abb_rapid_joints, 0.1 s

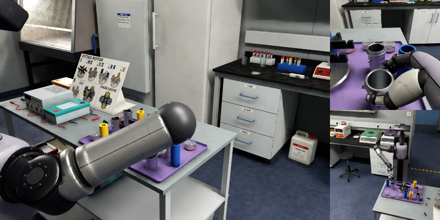R joints 127 46 30 120 14 39 -4, 558 -111 82, 43 61 -66, 82 -58 0, 39, tips 13 14 105, 20 66 105, 5 66 105, -8 34 52. Torso joints 694. Base. Camera -254 -586 627, 82 42 -38, 46 -89 0
MoveAbsJ [126.5,45.5,29.9,119.8,13.7,39.3,-3.7], vmax, fine, tool0;
g_MoveTo 39.2;
Set_thumb [13.4,14.1,104.6];
Set_index [20.3,65.7,105.1];
Set_middle [4.5,66.1,105.2];
Set_ring [-8.5,33.9,51.8];
Set_torso [693.8];
Set_base [0.0,0.0,0.0];

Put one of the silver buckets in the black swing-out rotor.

MoveAbsJ [127.2,45.4,29.6,119.9,14.4,39.2,-4.0], vmax, fine, tool0;
g_MoveTo 24.6;
Set_thumb [15.4,46.1,94.1];
Set_index [18.3,48.7,101.6];
Set_middle [5.1,47.2,99.7];
Set_ring [-8.5,33.9,49.8];
